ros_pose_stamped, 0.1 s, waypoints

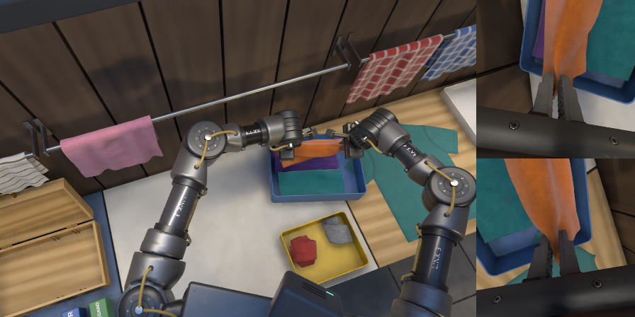R 692 -182 190, 28 7 -96, 93 22 29, 10. L 645 16 191, 31 -5 -95, -93 -22 -29, 8. Camera 82 76 1284, 41 8 -91, 19 -98 0
right_pose: {position: {x: 0.6923, y: -0.1824, z: 0.1902}, orientation: {x: 0.613, y: 0.776, z: 0.116, w: 0.092}}
right_gripper: {position: 0.0098}
left_pose: {position: {x: 0.6449, y: 0.0155, z: 0.1908}, orientation: {x: -0.769, y: 0.618, z: -0.139, w: 0.079}}
left_gripper: {position: 0.0081}

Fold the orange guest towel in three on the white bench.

right_pose: {position: {x: 0.6925, y: -0.1824, z: 0.1670}, orientation: {x: 0.613, y: 0.775, z: 0.118, w: 0.093}}
right_gripper: {position: 0.0058}
left_pose: {position: {x: 0.6451, y: 0.0155, z: 0.1666}, orientation: {x: -0.769, y: 0.619, z: -0.137, w: 0.078}}
left_gripper: {position: 0.0051}
